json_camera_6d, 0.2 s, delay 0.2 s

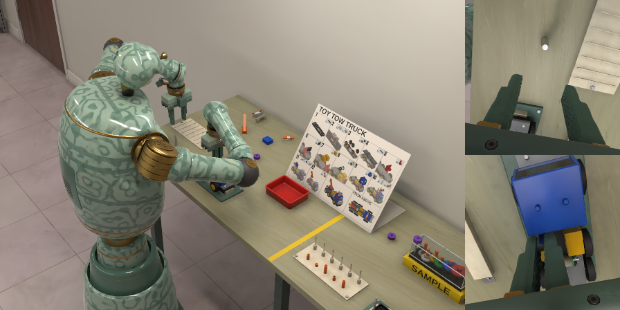R -54 20 2224, 2 81 58, -78 37 -50, 6. L -213 -141 2357, 1 81 59, 78 -37 51, 44. Base. Camera 1410, 0 -81 -58
{"right": {"position": [-0.054, 0.020, 2.224], "rotation": [0.623, 0.445, -0.644, -0.782, 0.374, -0.498], "gripper": 0.006}, "left": {"position": [-0.213, -0.141, 2.357], "rotation": [-0.631, -0.451, 0.632, 0.776, -0.374, 0.508], "gripper": 0.044}, "base": [0.000, 0.000, 0.000]}

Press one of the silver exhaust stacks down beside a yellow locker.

{"right": {"position": [-0.054, 0.021, 2.224], "rotation": [0.622, 0.451, -0.640, -0.783, 0.364, -0.505], "gripper": 0.016}, "left": {"position": [-0.211, -0.141, 2.358], "rotation": [-0.631, -0.451, 0.632, 0.776, -0.373, 0.509], "gripper": 0.044}, "base": [0.000, 0.000, 0.001]}
